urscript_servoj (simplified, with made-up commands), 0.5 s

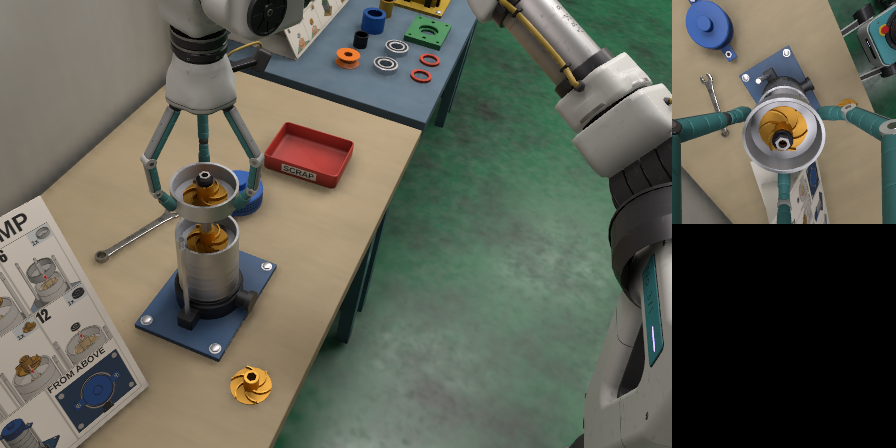R joints 122 34 -100 101 111 -90 -51, 602 -109 1012, 0 0 -100, -44 90 0, 82, tips 0 -47 199, 41 24 199, -41 24 199. Torso joints 263. Base. Camera 328 430 1573, 12 -69 -71, -95 -29 12
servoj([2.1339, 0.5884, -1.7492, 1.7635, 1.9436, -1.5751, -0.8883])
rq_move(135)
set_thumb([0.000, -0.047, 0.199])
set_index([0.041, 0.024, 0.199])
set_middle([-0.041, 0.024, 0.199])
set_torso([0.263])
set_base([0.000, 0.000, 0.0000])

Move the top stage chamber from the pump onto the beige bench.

servoj([2.1588, 0.6685, -1.7409, 1.8418, 1.9548, -1.5954, -0.8843])
rq_move(157)
set_thumb([0.000, -0.027, 0.196])
set_index([0.015, 0.008, 0.194])
set_middle([-0.016, 0.009, 0.194])
